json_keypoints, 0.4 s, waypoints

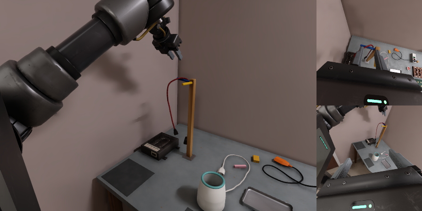R 372 -109 1407, 13 91 -40, 91 5 42, 110. L 620 654 1339, 64 38 -67, 51 -86 0, 32. Base. Camera 244 -111 1427, 33 88 -36, 93 -36 -2
{"right": {"points": [356.0, -218.2, 1455.0, 312.8, -112.6, 1380.1, 430.7, -106.0, 1434.4]}, "left": {"points": [543.3, 608.3, 1418.8, 633.5, 631.2, 1338.7, 607.0, 676.3, 1338.8]}, "base": [0.0, 0.0, 0.000]}

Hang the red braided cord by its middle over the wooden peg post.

{"done": true}
